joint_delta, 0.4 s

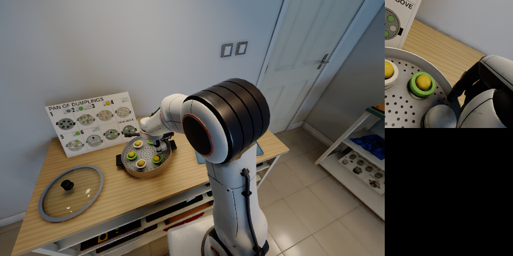R joints -22 13 122 -67 30 80, 600 144 84, 1 0 -100, 96 -28 1, 48, tips 21 19 177, 21 114 178, 9 62 105, -14 58 92, -30 55 83. Torso joints 528. Base. Camera 20 134 748, 69 -21 -70, -29 -96 0

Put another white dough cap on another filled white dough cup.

R525461500563523414501t501499500i500500500m500500501r500499502l500500501 B500500500
